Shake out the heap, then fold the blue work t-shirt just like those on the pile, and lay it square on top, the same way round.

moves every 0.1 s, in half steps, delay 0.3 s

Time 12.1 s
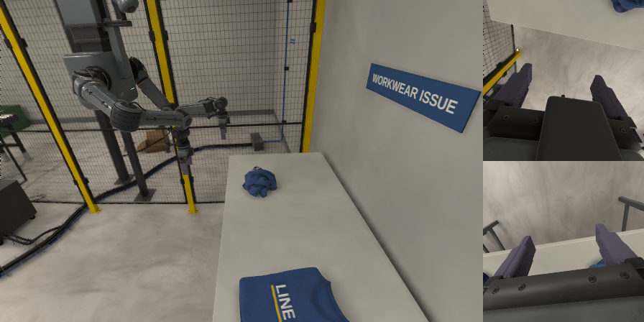C530 R416665521500600500500500600094e386568461 L461655609500600500500500400094e374615628

hold
B501497500
B505488500
B510477499
B514467499
B518458499
B521450499
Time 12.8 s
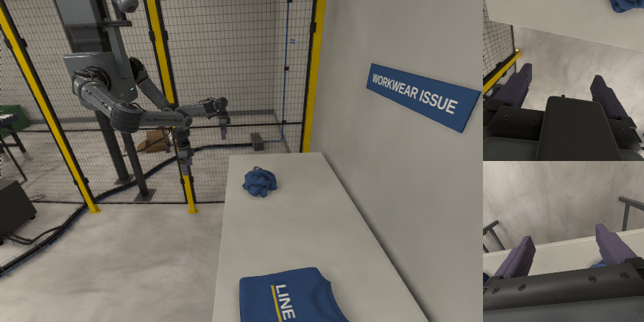C530 R418665516500600500501500600094e388568456 L463655604500600500499500400094e376615622

B523445499
B525443499
B525443499
B523445499
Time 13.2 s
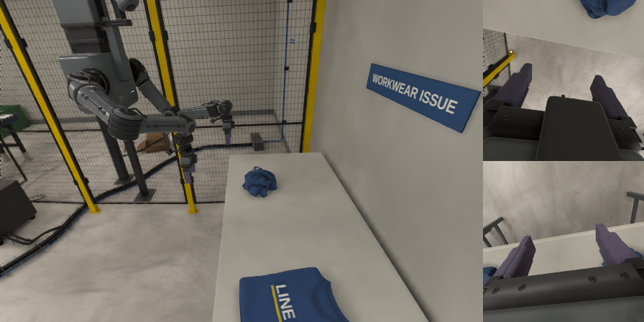C530 R427665494500600500501500600094e397568434 L472655582500600500499500400094e385615601

B521450499
B518457499
B515465499
B511474499
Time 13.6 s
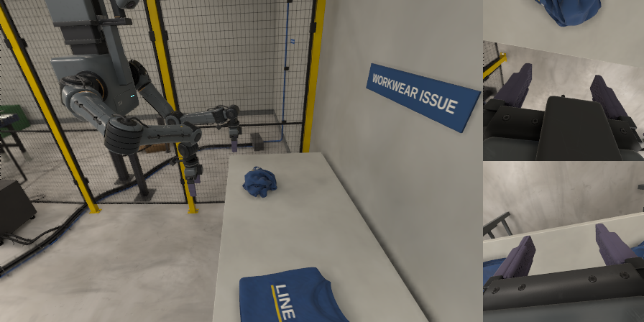C530 R437665469500600500501500600094e406568409 L483655556500600500499500400094e396615576

B506485499
hold
hold
hold
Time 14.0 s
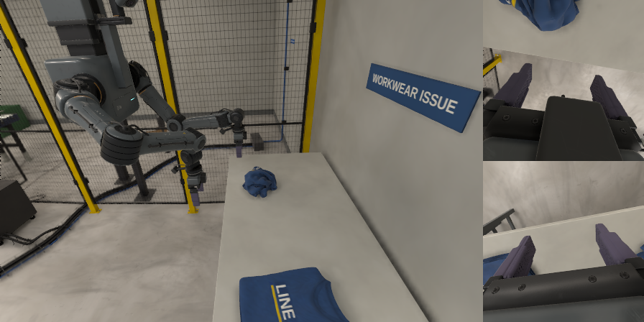C530 R442664456500600500502500600094e411568397 L488655543500600500498500400094e401615564

hold
hold
hold
R526506474498512496500
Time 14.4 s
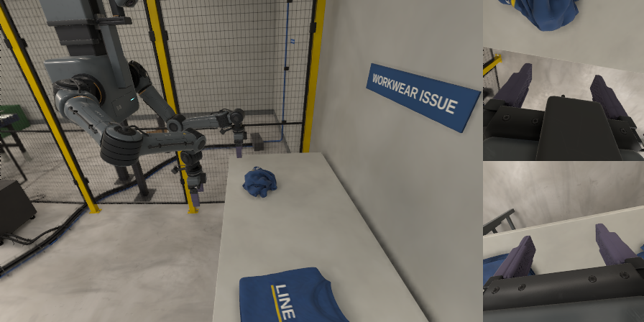C530 R442665457500600500502500600094e411568397 L488655544500600500498500400094e401615564

R552512446497524490500
R559512435497528488500
R557512437497528490500
R559514439497528490500
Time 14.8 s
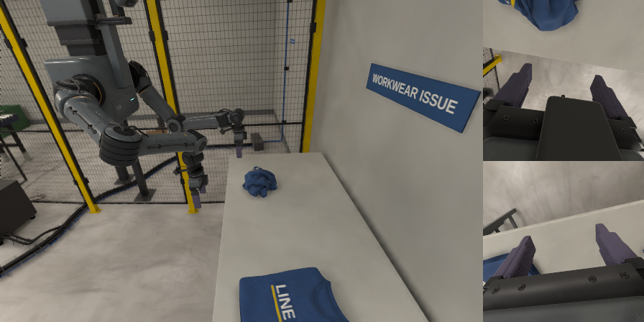C530 R448666451503600499511501599094e409568395 L488655544500600500498500400094e401615564

R559514437497528488500
R557512435497528488500
R559512437495528488500e502498502
R559512439495528488500e509498507
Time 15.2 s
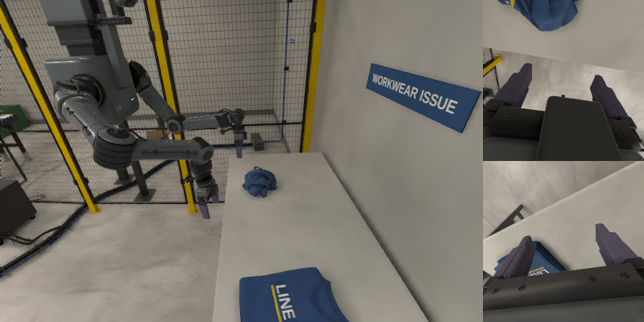C530 R461669437511599495532501595094e407569393 L488655544500600500498500400094e401615564

R556510443497526490500
R531506463498516494500
R509502489
hold
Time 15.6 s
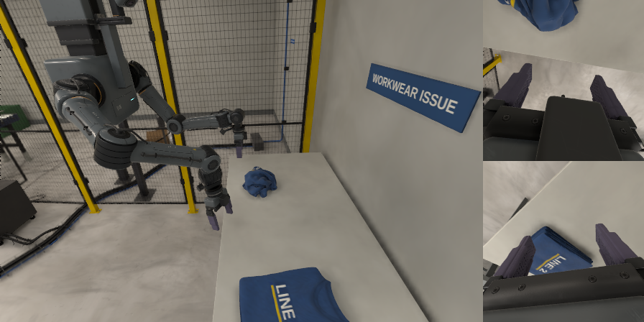C530 R474672424517598489552500586094e408569394 L488655544500600500498500400094e401615564

hold
hold
hold
R494466527499488492500 L508486525500498494497
R486434553499476484500 L516472551501498490494
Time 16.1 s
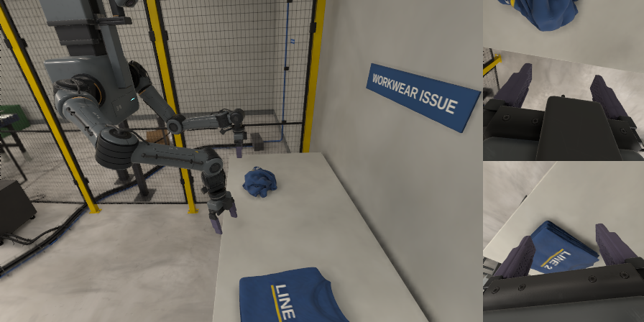C530 R475672422518598488554500584094e408569394 L488655544500600500498500400094e401615564

R485424561498472480500 L519468563501498488500
R483424560498470480500 L519470561499496488500
R483422560499472482500e484470479 L519470559499496488500
R485424561497472482500e493470487 L519468559501498488494
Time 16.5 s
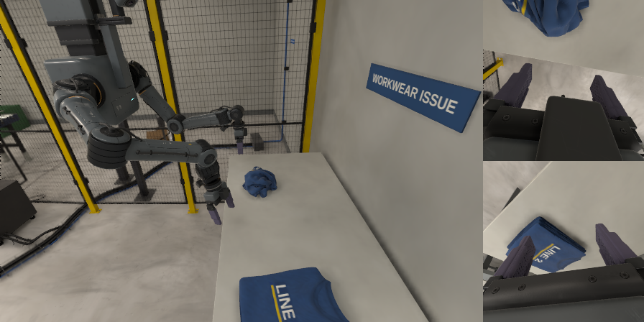C530 R473660431529595491540496591094e404565389 L491650553506600500500500400094e400616568

R487424563497472482500 L519468561501496488500
R483424562499472482500 L519468561501496488497
R483424562499472482500 L519468559501498488500
R483424562499472482500 L519468559501498488497
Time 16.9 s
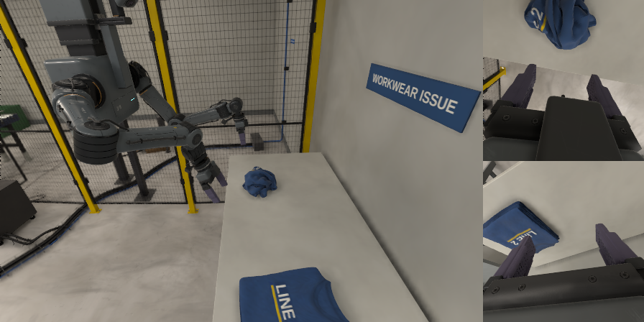C530 R469643445544590497519494598094e402559386 L495643566516599500503500400082e400616572

R485424563498472480500 L519468561501496486500
R483422562496472480500e508476505 L519468561501496486497
R481422562497472482500e513472507 L517470559501496488500
R483422564499472482500e513474509 L519468559501496488497
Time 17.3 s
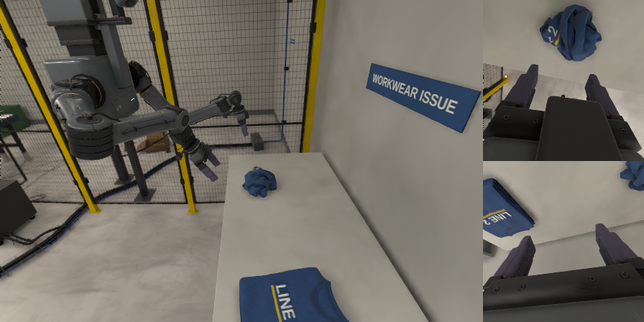C530 R465625459556582507496494600094e401555384 L499636580526597501505500400076e400616576

R483424564499472482500e515474511 L519468559501498488500
R483430560499474482500e515474511 L518470555501498488500
R491456537499484490500 L511480533
R497486512500494498500
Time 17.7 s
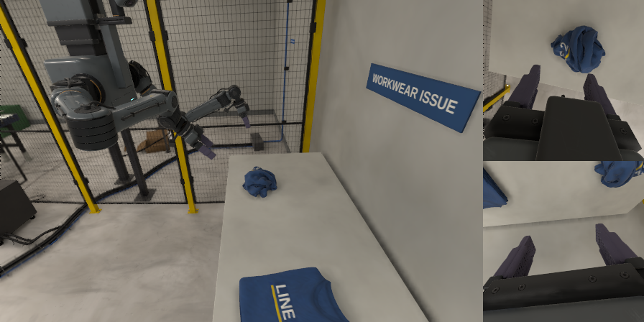C530 R461608473565574519474498596094e404549386 L503629593534594503507500400070e402614580

L500500500
hold
hold
hold
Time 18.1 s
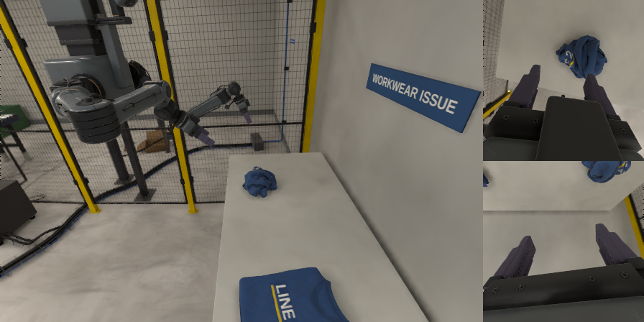C530 R459602478566571524466500594094e406546387 L504626598537593503508500400070e403614581

R500502498 L500504498
R500508498e500510500 L500510498e502508496
R500518500e500518500 L500518500e502518496
R500526502e500526500 L500524500e502528498
R500532500e500534500 L500532500e500534500
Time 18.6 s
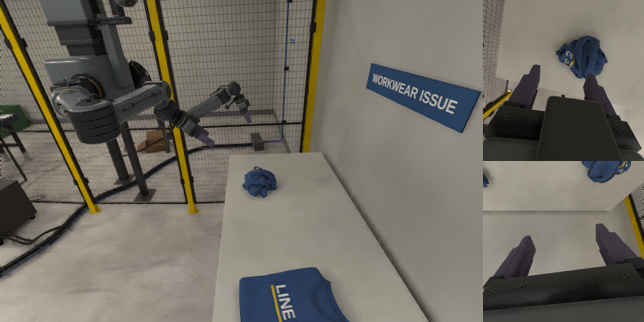C530 R459603477566571524466500594094e405547387 L504627598537593503508500400070e403614580

R500540500e500540500 L500540500e498540500
R500548500e500546500 L500548500e496542500
R500550500e498546498 L500548500e496542498
R500546500e498544498 L500546502e498542498
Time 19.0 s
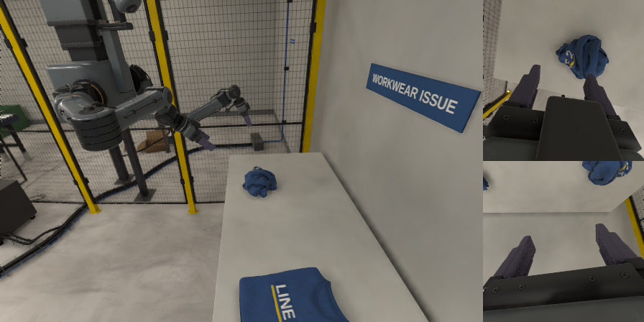C530 R459609477566571524466500594094e405555387 L504633598537593503508500400070e403622580

R500540500e500540500 L500542500e500542500
R500538500e500540500 L500540500e500542500
R500540500e500540500 L500538500e500542500
R500542500e500542500 L500540500e500542500
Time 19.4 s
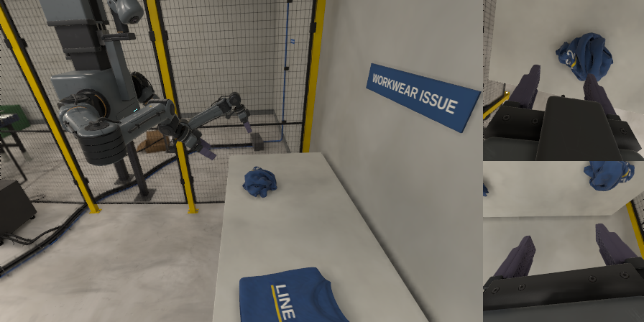C530 R459620477566571524466500594094e405565387 L504644598537593503508500400070e402631580

R500542500e500542500 L500542500e500542500
R500544500e500542500 L500544500e498542500
R500540500e500540500 L500540500e500540500
R500540500e500542500 L500540500e500540498
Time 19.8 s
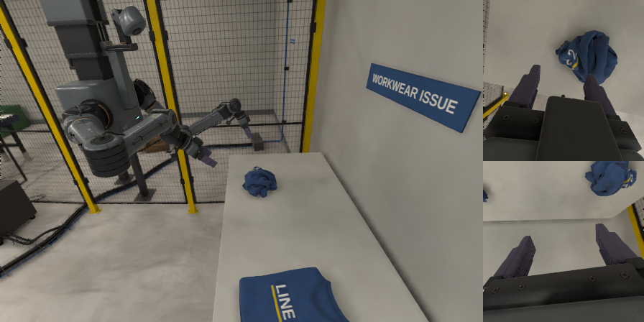C530 R459629477566571524466500594094e405574387 L504653598537593503508500400070e402641580

R500538500e500540500 L500540500e500540498
R498540500e500540500 L500542500e498540500
R500540500e500538500 L500538500e498540500
R500538500e500538500 L500536500e500540500
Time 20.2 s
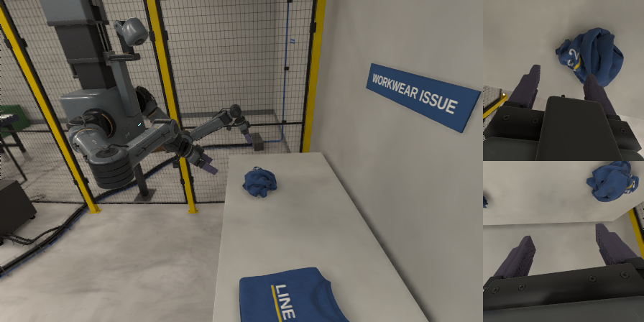C530 R459639477566571524466500594094e405583387 L504663598537593503508500400070e402650580

R500538500e500540500 L500538500e500540500
R500540500e500540500 L500540500e500540500
R500540500e500540500 L500540500e500540500
R500540500e500540500 L500540500e500540500
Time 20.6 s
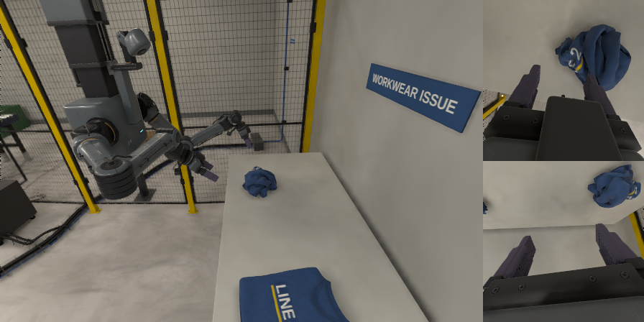C530 R459647477566571524466500594094e405592387 L504671598537593503508500400070e402658580

R500540500e500540500 L500540500e500540498
R500540500e500540500 L500540500e500540498
R500538500e500540500 L500540500e500540500
R500538500e500538500 L500538500e500540500
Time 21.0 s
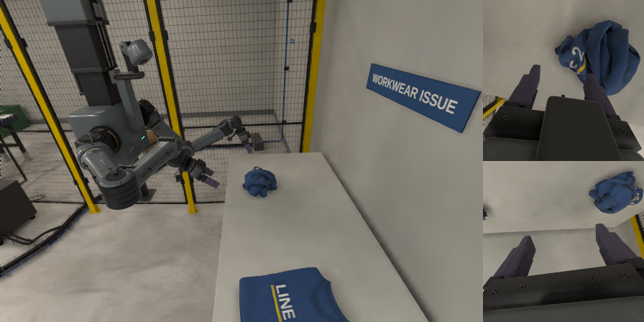C530 R459656477566571524466500594094e405601387 L504680598537593503508500400070e402667580

R500538500e500538500 L500536500e500540500
R500532500e502534500 L500532500e502538500
R500524500e502528502 L500524500e504534500
R500516500 L500514500e502520500
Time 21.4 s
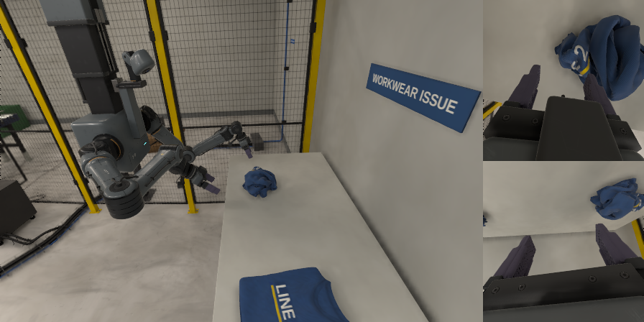C530 R459665477566571524466500594094e405610387 L504689598537593503508500400070e402676580

L500506500
hold
hold
L500502500
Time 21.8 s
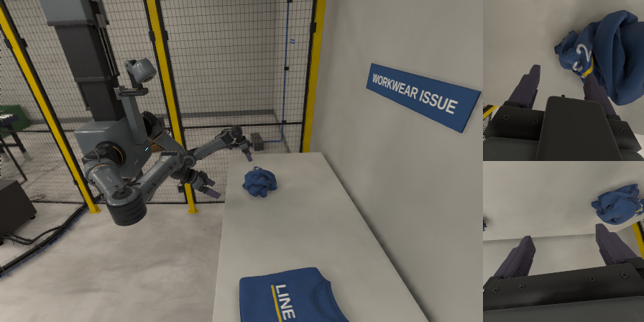C530 R459670477566571524466500594094e405614387 L504694598537593503508500400070e403681580

hold
L500502500500502500503
L502504502502512502500
L506508502506526504504
L506508504510532503500
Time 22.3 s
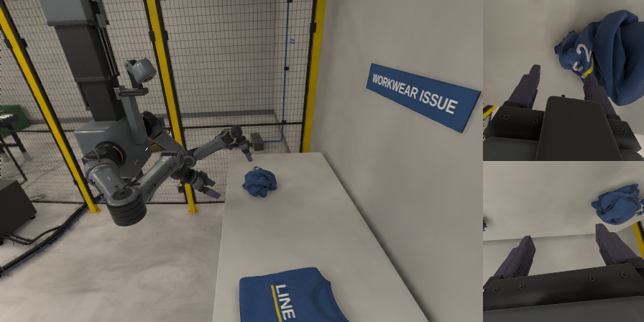C530 R459670477566571524466500594094e405614387 L504694598537593503507500400070e403681580

L506508504510532503500
L504508504508532503500
L506508504508534503505
L506508504510534503500
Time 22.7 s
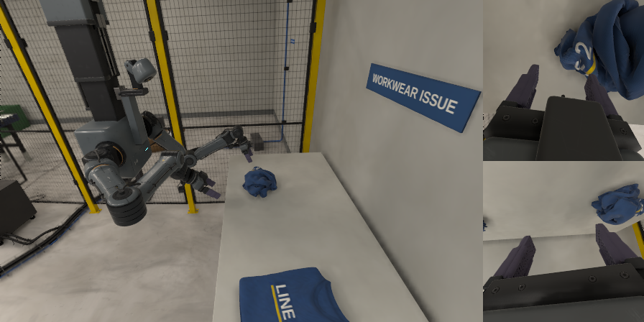C530 R459670477566571524466500594094e405614387 L505696598535594501485507401074e405679580

L506508504510532503500
L506508504510532503500
L506508505508534503504
L504508506508534503500
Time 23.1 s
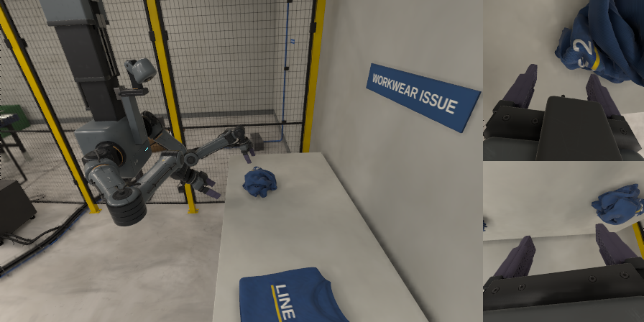C530 R459670477566571524466500594094e405614387 L506697599532595499460513409079e407677580

L504508504510532503500
L506508504510532503500
L506510505508532503504
L504508506508532503500
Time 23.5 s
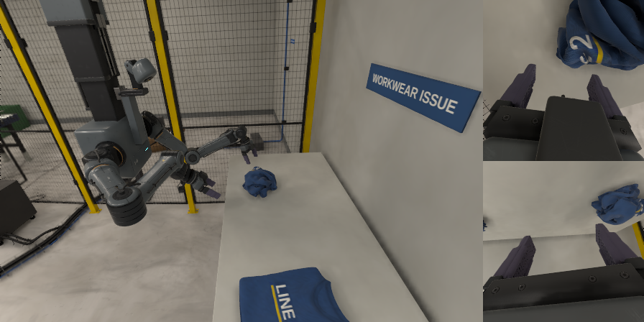C530 R459670477566571524466500594094e405614387 L508699600530596498438518424083e410675581

L504508504510532503500
L506508504510534503500
L506508505508534503505
L506506505508532503500
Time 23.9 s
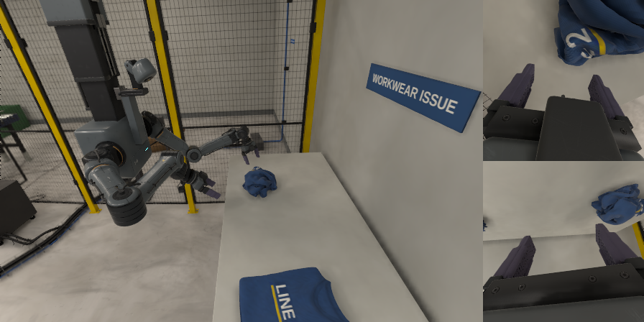C530 R459670477566571524466500594094e405614387 L509701601526596498420521443087e412673583

L506508505510532503500
L506508504510532503500
L504510506508532503500
L508530503506520504500
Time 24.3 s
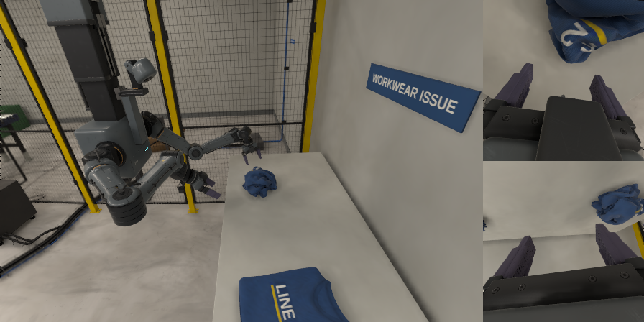C530 R459670477566571524466500594094e405614387 L510703602523597499408521467092e415669586

L512550499
L512560499500500500500
L512562499
L514562501
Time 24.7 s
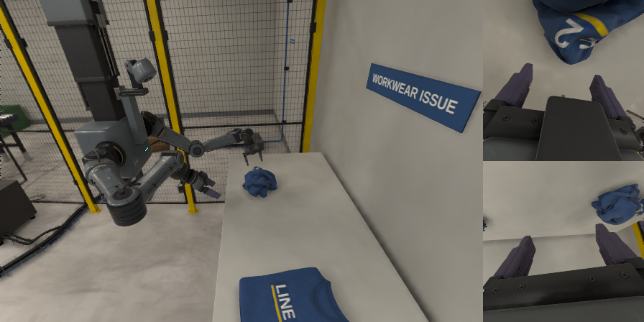C530 R459670477566571524466500594094e405614387 L512709603520598500404520483092e416667590

L514558499
L508536499
L502512500
hold
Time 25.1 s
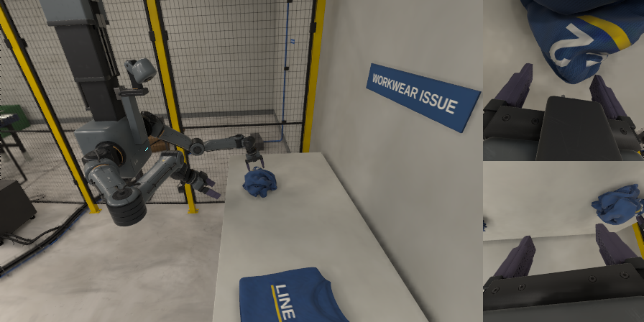C530 R459670477566571524466500594094e405614387 L515723603520598500404520483092e417665594

hold
L500498500500500500460
L500500500500500500460
L500500500500500500460
hold
